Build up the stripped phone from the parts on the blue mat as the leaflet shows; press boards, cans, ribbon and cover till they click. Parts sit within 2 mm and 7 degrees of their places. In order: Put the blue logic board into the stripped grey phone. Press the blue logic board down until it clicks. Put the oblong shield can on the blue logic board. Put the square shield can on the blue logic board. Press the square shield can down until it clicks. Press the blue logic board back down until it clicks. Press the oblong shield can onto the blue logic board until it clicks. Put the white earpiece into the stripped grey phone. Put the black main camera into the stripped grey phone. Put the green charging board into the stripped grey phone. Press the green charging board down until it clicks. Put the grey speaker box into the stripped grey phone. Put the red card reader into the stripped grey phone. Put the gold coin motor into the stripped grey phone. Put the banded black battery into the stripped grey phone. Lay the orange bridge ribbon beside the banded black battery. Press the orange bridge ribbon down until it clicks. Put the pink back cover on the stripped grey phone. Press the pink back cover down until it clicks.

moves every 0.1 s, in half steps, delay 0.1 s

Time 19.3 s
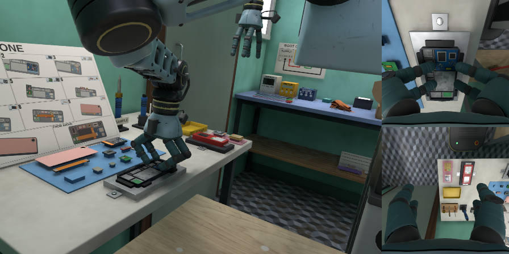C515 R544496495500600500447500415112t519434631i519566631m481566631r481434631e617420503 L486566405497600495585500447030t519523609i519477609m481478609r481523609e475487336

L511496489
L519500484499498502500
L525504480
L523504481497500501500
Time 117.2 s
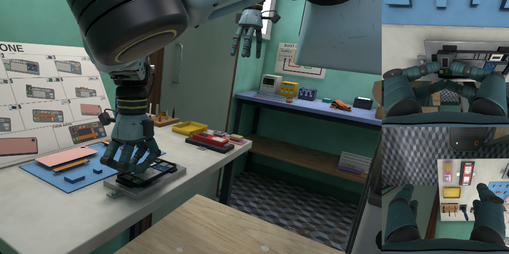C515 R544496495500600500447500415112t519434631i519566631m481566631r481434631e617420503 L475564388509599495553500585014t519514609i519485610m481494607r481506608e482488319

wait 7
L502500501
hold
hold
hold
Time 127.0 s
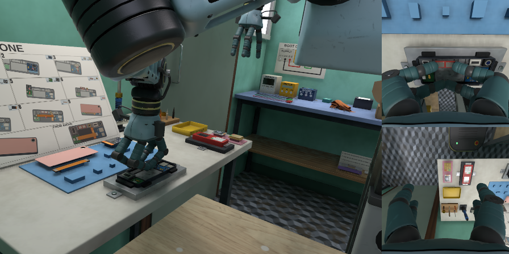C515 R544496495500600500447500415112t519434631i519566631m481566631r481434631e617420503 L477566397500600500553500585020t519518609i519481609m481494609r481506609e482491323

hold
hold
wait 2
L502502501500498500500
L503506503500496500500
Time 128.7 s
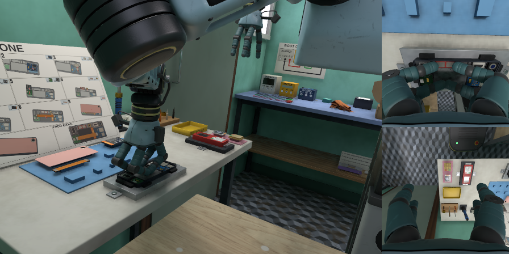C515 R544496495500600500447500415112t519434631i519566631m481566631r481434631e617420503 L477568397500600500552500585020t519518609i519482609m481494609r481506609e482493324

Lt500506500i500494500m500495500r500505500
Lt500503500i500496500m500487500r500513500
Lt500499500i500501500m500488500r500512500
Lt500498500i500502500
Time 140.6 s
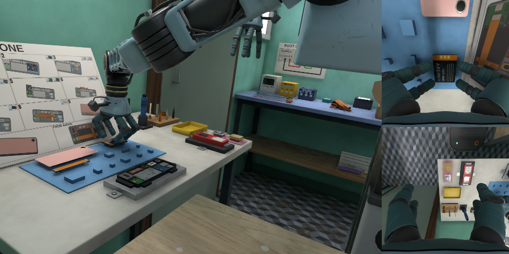C515 R544496495500600500447500415112t519434631i519566631m481566631r481434631e617420503 L449567447500600500415500553037t519527611i519473611m481474611r481527611e486494382

L502510494
L501506496
hold
hold
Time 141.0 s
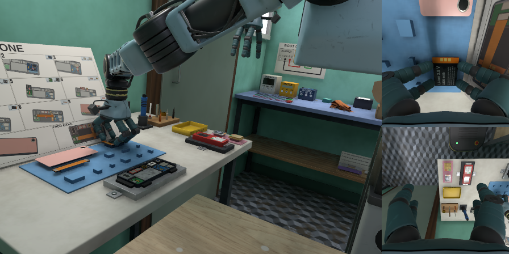C515 R544496495500600500447500415112t519434631i519566631m481566631r481434631e617420503 L450569447500600500416500554037t519527611i519473611m481474611r481527611e487495383

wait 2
Lt500497498i500503498m500503498r500497498
hold
Li500503498r500497498
Lt500496499i500504499m500504499r500496499
Lt500495500i500505500m500505500r500495500
Lt500495500i500505500m500505500r500495500
Lt500499499i500501499m500501499r500499499
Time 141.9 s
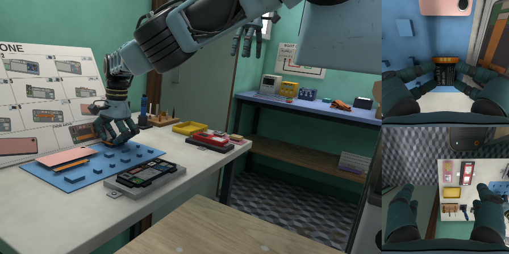C515 R544496495500600500447500415112t519434631i519566631m481566631r481434631e617420503 L450569447500600500416500554029t519522610i519477610m481477610r481522610e487494383

Lt500498497i500504497m500504497r500496497
Lt500496497i500506496m500506496r500494496
hold
L501496496t500496498
L501490496
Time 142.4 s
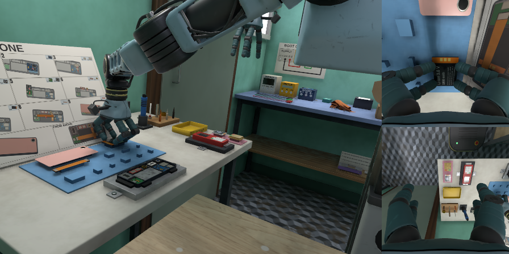C515 R544496495500600500447500415112t519434631i519566631m481566631r481434631e617420503 L450569447500600500416500554029t519522609i519477609m481477609r481523609e487494383

L501480496
L502468494500502500500
L507466488500518500500
L517470474500544500500
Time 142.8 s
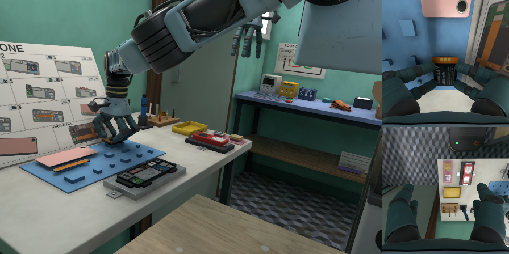C515 R544496495500600500447500415112t519434631i519566631m481566631r481434631e617420503 L450567447500600500416500554029t519522609i519477609m481477609r481523609e486494381

L525480458500570500500
L532490446501590498500e480518425
L537496439501602498500
L538500437499608497500
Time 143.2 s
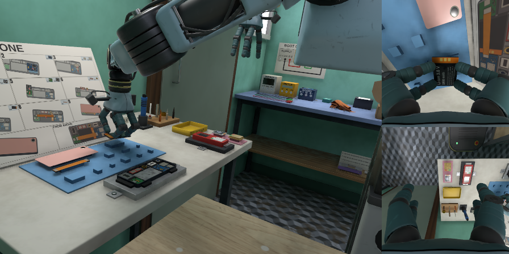C515 R544496495500600500447500415112t519434631i519566631m481566631r481434631e617420503 L453563442499600500439499579029t519522609i519477609m481477609r481523609e482496371

L538500437498610499500
L539500438498610499500
L539500438500608500500
L539500438499608497500
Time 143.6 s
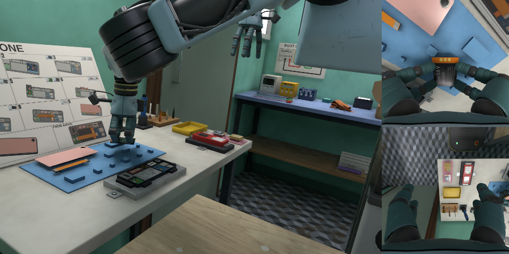C515 R544496495500600500447500415112t519434631i519566631m481566631r481434631e617420503 L460563430499600500507500600029t519522609i519477609m481477609r481523609e478496355

L538500437499608497500
L538498437499610497500
L538498437501610498500
L538500437500610500500
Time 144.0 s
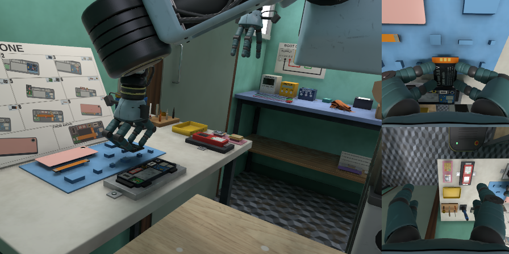C515 R544496495500600500447500415112t519434631i519566631m481566631r481434631e617420503 L466563421499600500560500580029t519522609i519477609m481477609r481523609e477494346

L537500439500608500500
L537500439498608499500
L539498440498608499500
L539500440498608499500
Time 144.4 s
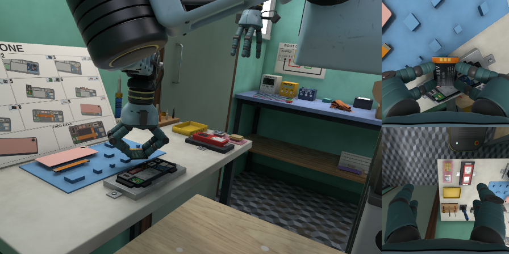C515 R544496495500600500447500415112t519434631i519566631m481566631r481434631e617420503 L473563411499600501596501527029t519522609i519477609m481477609r481523609e477491336

L535500443498602499500
L531500448499592497500
L524506460499572497500
L517514474500548500500
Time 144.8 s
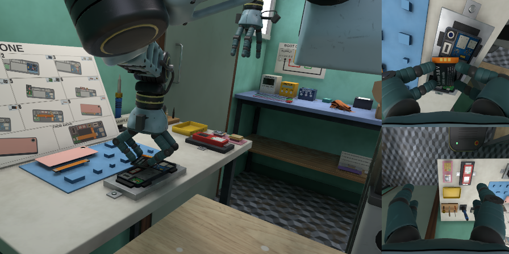C515 R544496495500600500447500415112t519434631i519566631m481566631r481434631e617420503 L479563400500600500592500461029t519522609i519477609m481477609r481523609e478486326

L510516487500526500500
L505512493
hold
L501502498
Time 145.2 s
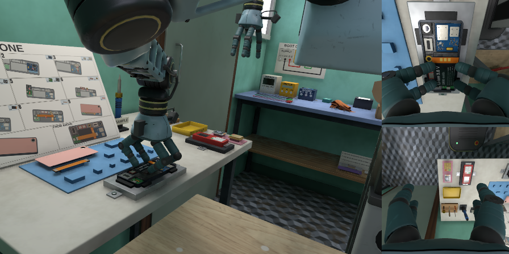C515 R544496495500600500447500415112t519434631i519566631m481566631r481434631e617420503 L481565398500600500585500447029t519522609i519477609m481477609r481523609e478486325

hold
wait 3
L502502501
L504506501
L504508501
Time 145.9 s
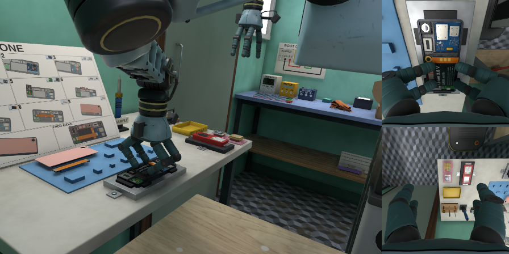C515 R544496495500600500447500415112t519434631i519566631m481566631r481434631e617420503 L481566397500600500585500447029t519522609i519477609m481477609r481523609e478486325

L502508501
L503506499
L503504499
hold
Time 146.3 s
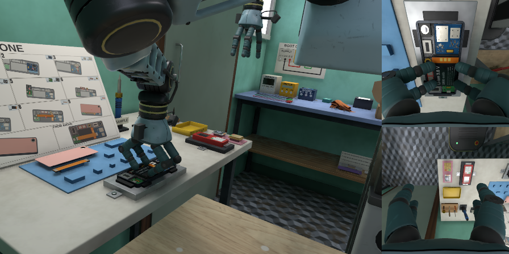C515 R544496495500600500447500415112t519434631i519566631m481566631r481434631e617420503 L481567398500600500585500447029t519522609i519477609m481477609r481523609e478487326

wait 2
Lt500498500i500503499m500503499r500497499
Lt500500501i500501500m500501500r500500501
L501498498t500502500i500498500m500498500r500502500
Lt500503500r500503500
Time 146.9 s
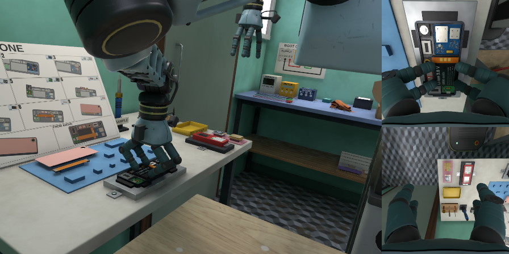C515 R544496495500600500447500415112t519434631i519566631m481566631r481434631e617420503 L481567398500600500585500447029t519523610i519477609m481477609r481523610e478487326

hold
hold
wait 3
L501496498
L501494498
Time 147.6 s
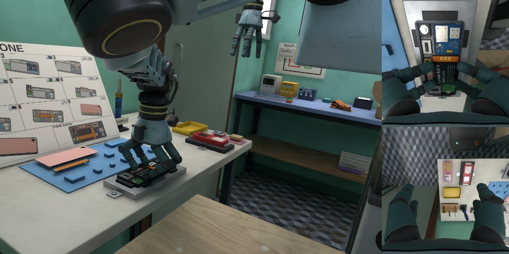C515 R544496495500600500447500415112t519434631i519566631m481566631r481434631e617420503 L481567398500600500585500447034t519525609i519475609m481475609r481525609e478487326

L502490501
L502490501
L503490499
L501492498
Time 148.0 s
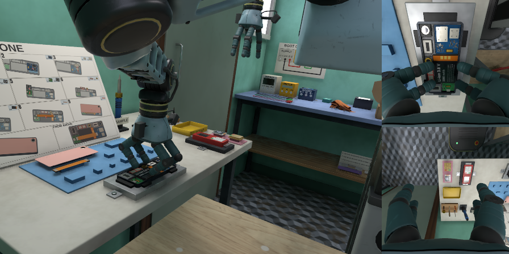C515 R544496495500600500447500415112t519434631i519566631m481566631r481434631e617420503 L481566398500600500585500447034t519525609i519475609m481475609r481525609e478486325

hold
hold
hold
L485498500t500494500i500506500m500506500r500494500
L465496501t500497500i500502500m500502500r500498500
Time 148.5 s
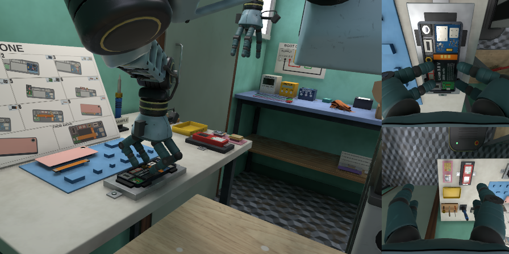C515 R544496495500600500447500415112t519434631i519566631m481566631r481434631e617420503 L481565398500600500585500447034t519525609i519475609m481475609r481525609e478486325

L438496506t500498498i500504498m500504498r500496498
L417498508t500495500i500505500m500505500r500495500
L398500509t500495500
L384498510i500504501m500504501r500496501
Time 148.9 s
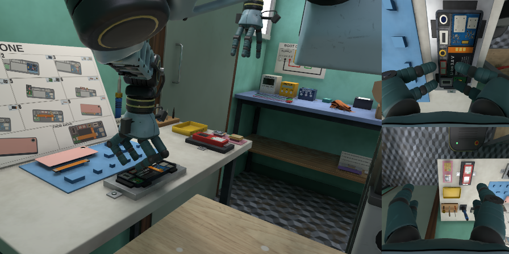C515 R544496495500600500447500415112t519434631i519566631m481566631r481434631e617420503 L472565399500600500585500447026t519521608i519479608m481480608r481521609e477485326

L375498511t500496500i500504500m500504500r500495500
L375498511t500498499i500503499m500503499r500497499
L386498511t500498500i500503500m500502500r500497500
L404500509t500499499i500503499m500502499r500498499
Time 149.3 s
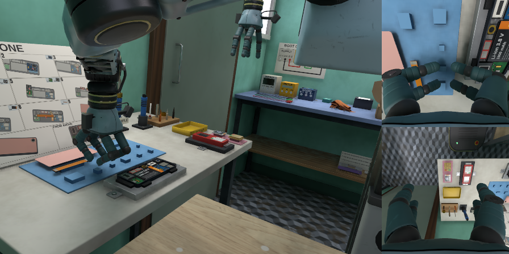C515 R544496495500600500447500415112t519434631i519566631m481566631r481434631e617420503 L449565401501600500585499447015t519515609i519485609m481485609r481515609e474485334

L432508508t500500501i500500501m500500501r500500501
L460516504t500499500i500500501m500500501r500500501
L483522500
L494522498
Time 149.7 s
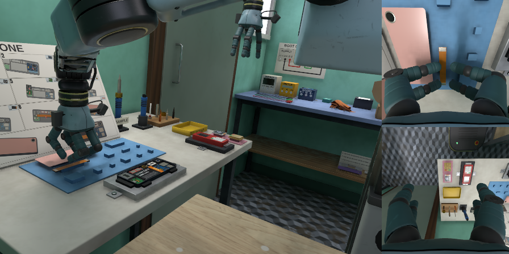C515 R544496495500600500447500415112t519434631i519566631m481566631r481434631e617420503 L437567402501600500585499447013t519515609i519486609m481485609r481515609e474486340

L501518498
L502514501r500500499
hold
hold
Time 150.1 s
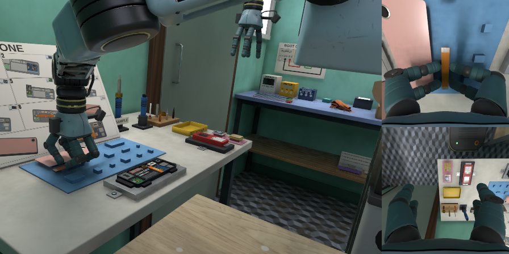C515 R544496495500600500447500415112t519434631i519566631m481566631r481434631e617420503 L437570402500600500585500447012t519514609i519486610m481485610r481515609e474487341

hold
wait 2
Lt500495500i500506499m500505499r500495500
hold
Lt500495500m500505499
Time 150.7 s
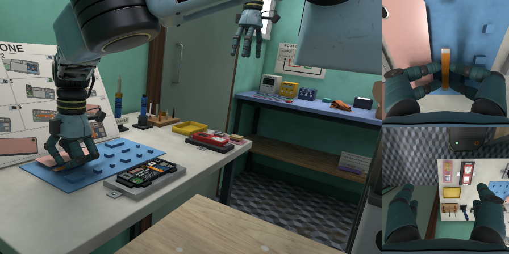C515 R544496495500600500447500415112t519434631i519566631m481566631r481434631e617420503 L437570402500600500585500447008t519512609i519488609m481487609r481513609e474487341

Lt500495500i500505500m500505500r500495500
Lt500499500i500505500m500505500r500495500
Li500503500m500500501r500500501
L501500498t500497499i500503498m500503498r500497498
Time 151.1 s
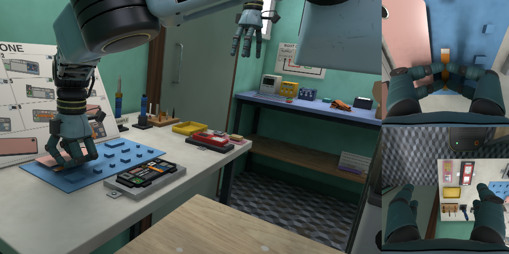C515 R544496495500600500447500415112t519434631i519566631m481566631r481434631e617420503 L437570402500600500585500447001t519508610i519491610m481491610r481509609e474487341

Lt500496498i500504497m500503497
L501496498
L501492498i500504497
L501482498
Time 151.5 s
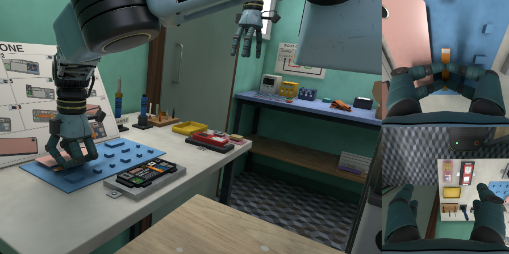C515 R544496495500600500447500415112t519434631i519566631m481566631r481434631e617420503 L437570402500600500585500447000t519509610i519492610m481491610r481509610e474487341

L503472499
L519466497
L543466495
L571476489
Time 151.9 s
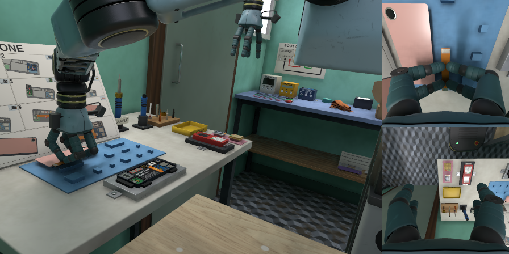C515 R544496495500600500447500415112t519434631i519566631m481566631r481434631e617420503 L438565402500600500585500447000t519508610i519492610m481491609r481509610e474485338

L596486486
L610494483
L618498484
L620500485
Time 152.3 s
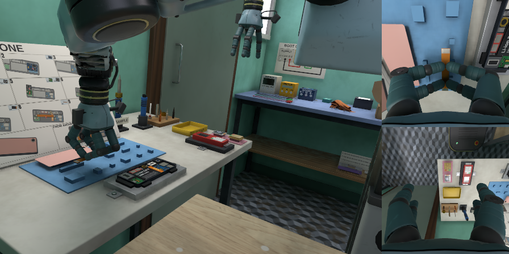C515 R544496495500600500447500415112t519434631i519566631m481566631r481434631e617420503 L451563400499600500585501447000t519508610i519492610m481491609r481509610e475484331

L621502483
L614502484
L603502485
L580506488
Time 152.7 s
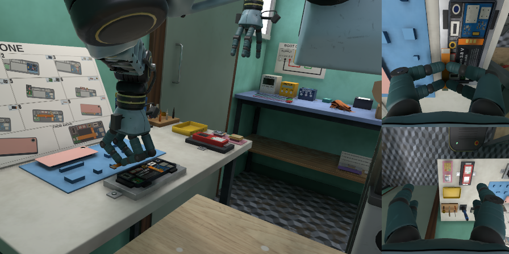C515 R544496495500600500447500415112t519434631i519566631m481566631r481434631e617420503 L474563398499600500585501447000t519508610i519492610m481491609r481509610e478485324

L550514492
L526516495
L512514498
hold
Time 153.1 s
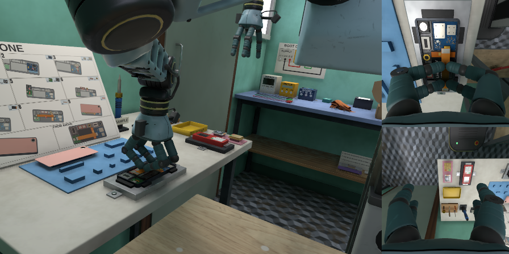C515 R544496495500600500447500415112t519434631i519566631m481566631r481434631e617420503 L482565396500600500585500447000t519508610i519492610m481491609r481509610e479486324

hold
hold
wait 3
L501504498500498500500
L501508498
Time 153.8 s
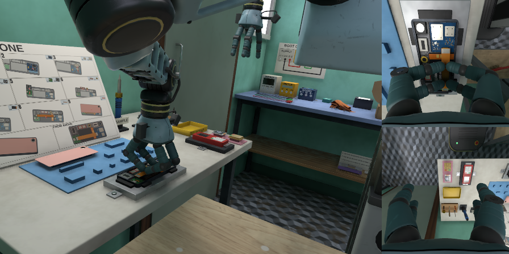C515 R544496495500600500447500415112t519434631i519566631m481566631r481434631e617420503 L482566397500600500585500447000t519508610i519492610m481491609r481509610e479487324

L501510498
hold
hold
hold
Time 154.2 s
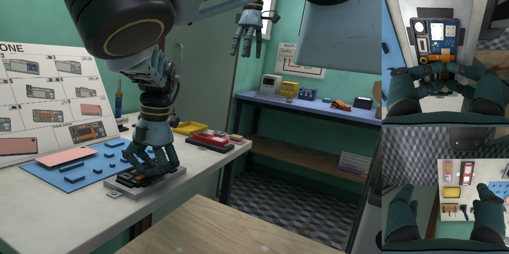C515 R544496495500600500447500415112t519434631i519566631m481566631r481434631e617420503 L482567396500600500585500447000t519508610i519492610m481491609r481509610e479487324

hold
Lt500497498
Lt500499498i500501498m500501498r500499498
Lt500501499i500499499m500499499r500501499
Lt500502500i500498500m500499500r500502500
Lt500502500i500498500m500498500
hold
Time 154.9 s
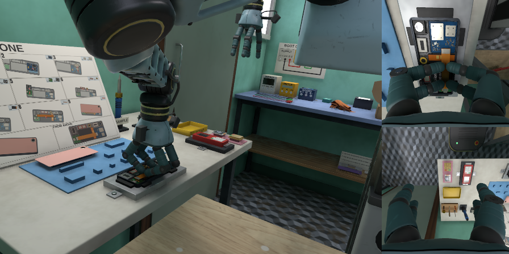C515 R544496495500600500447500415112t519434631i519566631m481566631r481434631e617420503 L482567396500600500585500447003t519510609i519491609m481491609r481509609e479487324

Lm500499500
hold
hold
Lt500504500i500496500m500496500r500504500
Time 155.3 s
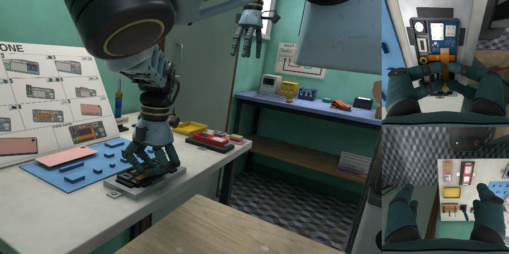C515 R544496495500600500447500415112t519434631i519566631m481566631r481434631e617420503 L482567396500600500585500447005t519511609i519490609m481489609r481510609e479487324

hold
Lt500503500m500497500
hold
hold
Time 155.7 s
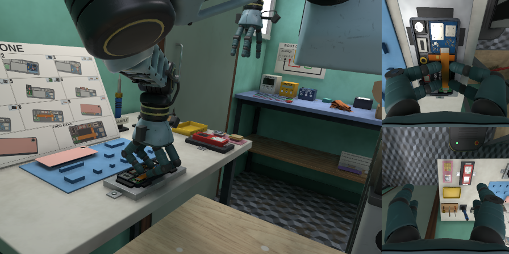C515 R544496495500600500447500415112t519434631i519566631m481566631r481434631e617420503 L482567396500600500585500447012t519514609i519486609m481486609r481514609e479487324

L503496499
L503494499
L501490498
L500490500
L500490500
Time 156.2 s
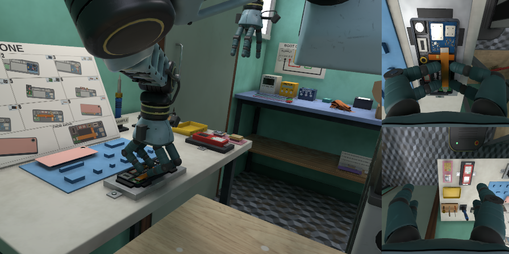C515 R544496495500600500447500415112t519434631i519566631m481566631r481434631e617420503 L482567396500600500585500447012t519514609i519486609m481486609r481514609e479487324

L505494498
L511498494
L514502491
L514504491
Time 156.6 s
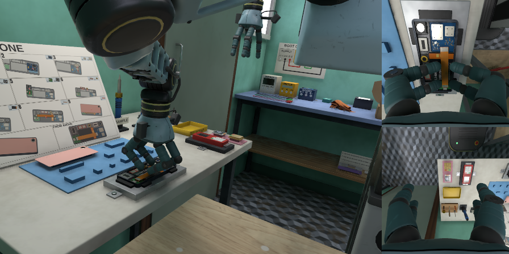C515 R544496495500600500447500415112t519434631i519566631m481566631r481434631e617420503 L483566396500600500585500447012t519514609i519486609m481486609r481514609e479486324

L511502494
hold
L503500497
hold
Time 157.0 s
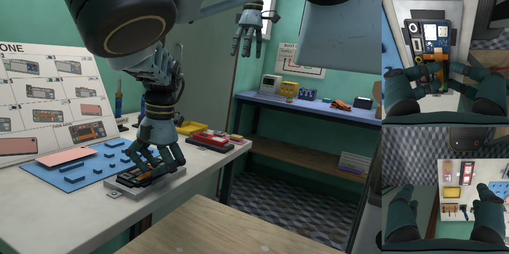C515 R544496495500600500447500415112t519434631i519566631m481566631r481434631e617420503 L485566395500600500585500447012t519514609i519486609m481486609r481514609e479487323

hold
L503504499
L502510501
L500514500
L501514498
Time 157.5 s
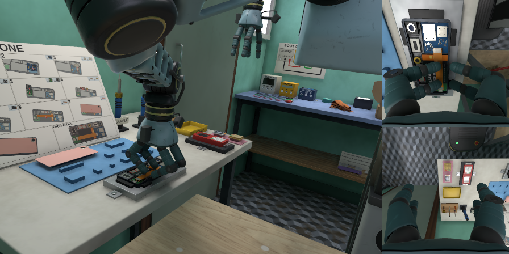C515 R544496495500600500447500415112t519434631i519566631m481566631r481434631e617420503 L485567395500600500585500447012t519514609i519486609m481486609r481514609e479487323

L501512498
L501512498
Li500499502
L503510497m500498503
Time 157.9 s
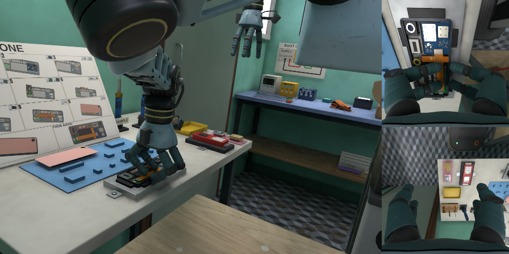C515 R544496495500600500447500415112t519434631i519566631m481566631r481434631e617420503 L484568395500600500585500447011t519514609i519487607m481487607r481514609e479487323

L503508497i500498503
Li500497504m500497504
hold
L503506497i500497505m500496505
L503496497
L503486497i500496505m500496505
L501476498m500496505
